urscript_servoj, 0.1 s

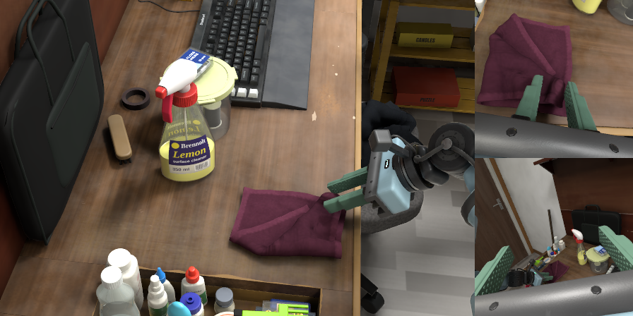R joints 67 38 -22 131 -82 53 -12, 408 -59 506, 16 98 -7, 99 -16 -2, 110. L joints -11 21 -9 129 -31 -60 -120, 330 346 49, 67 38 -64, 48 -88 -2, 30. Torso joints 427. Camera -31 969 852, 47 -52 -71, -74 -67 0
servoj([1.1664, 0.6552, -0.3779, 2.2860, -1.4393, 0.9244, -0.2041]) # right
rq_move(0) # right
servoj([-0.1942, 0.3706, -0.1612, 2.2600, -0.5398, -1.0522, -2.0935]) # left
rq_move(186) # left
set_torso([0.427])

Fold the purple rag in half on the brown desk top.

servoj([1.1682, 0.6548, -0.3783, 2.2857, -1.4397, 0.9247, -0.2028]) # right
servoj([-0.1666, 0.4026, -0.1252, 2.2925, -0.4634, -1.0925, -2.1345]) # left
rq_move(179) # left
